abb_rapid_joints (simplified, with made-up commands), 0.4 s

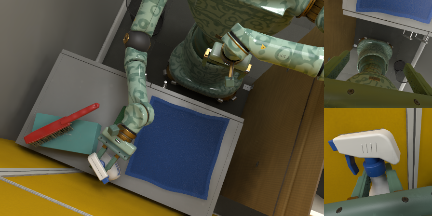R joints 61 10 -33 72 -11 -62 72, 791 -219 218, 95 -27 -14, -27 -96 0, 30. L joints 135 18 -103 118 146 -89 119, 356 27 245, 0 0 -100, 0 -100 0, 110. Torso joints 267. Camera 722 -45 1134, -19 -7 -98, -37 93 1
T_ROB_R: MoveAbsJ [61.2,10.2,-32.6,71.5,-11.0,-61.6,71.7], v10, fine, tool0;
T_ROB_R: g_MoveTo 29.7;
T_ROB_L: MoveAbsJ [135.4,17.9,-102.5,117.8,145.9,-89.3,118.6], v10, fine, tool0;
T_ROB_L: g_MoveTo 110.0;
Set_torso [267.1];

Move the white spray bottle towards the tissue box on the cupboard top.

T_ROB_R: MoveAbsJ [59.7,10.2,-33.0,70.6,-13.6,-59.7,73.5], v40, fine, tool0;
T_ROB_R: g_MoveTo 24.0;
T_ROB_L: MoveAbsJ [135.4,17.9,-102.5,118.0,145.8,-89.2,118.7], v10, fine, tool0;
